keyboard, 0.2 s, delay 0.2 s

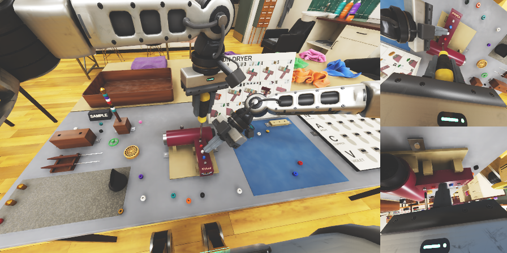R 63 382 248, -65 71 -27, 38 0 -92, 0. L 36 240 290, 0 100 0, -94 0 -34, 29. Base. Head -8 47. Camera 455, 0 73 68, 100 0 0

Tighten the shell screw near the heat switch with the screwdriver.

L> d1 s2 q26 x9
